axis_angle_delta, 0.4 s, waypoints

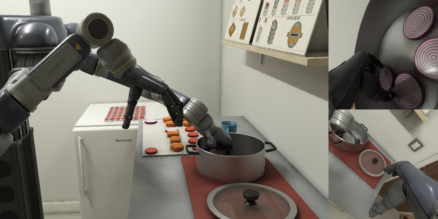R 358 -333 271, 0 0 -100, 99 17 0, 96, tips 15 -12 123, 21 106 124, 4 106 125, -13 107 122, -28 104 102. L 583 26 28, -10 41 -91, -97 -24 0, 45, tips 15 -6 124, 15 -88 126, 6 -44 71, -10 -41 63, -21 -40 57. Base. Camera 358 -1072 490, 4 97 -25, 100 -5 -2

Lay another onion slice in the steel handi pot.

right position: 0.0 0.0 0.0; thumb: 0.0 0.0 0.0
left position: 0.1 -0.1 0.8; gripper: 4.5; thumb: 0.0 0.0 0.0; middle: 0.0 0.0 0.3; ring: 0.0 0.1 0.3; little: 0.0 0.1 0.3
base: 0.0 0.0 0.0
